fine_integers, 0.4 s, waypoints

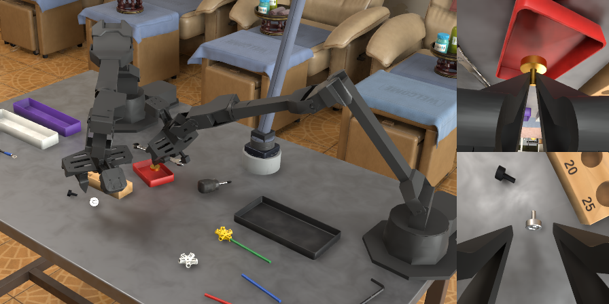R 427 -151 54, -10 -32 -94, -95 32 -1, 37. L 230 -156 45, 4 -62 -78, 100 7 0, 5. Camera 1241 920 869, -68 -56 -47, -65 76 4
42719,-15140,5437,16569,-23247,3029,3740,22961,-15603,4525,17596,18854,-6178,469

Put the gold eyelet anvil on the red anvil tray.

42789,-14947,4753,16426,-23373,2996,3740,22926,-15680,4425,17600,18712,-6259,124
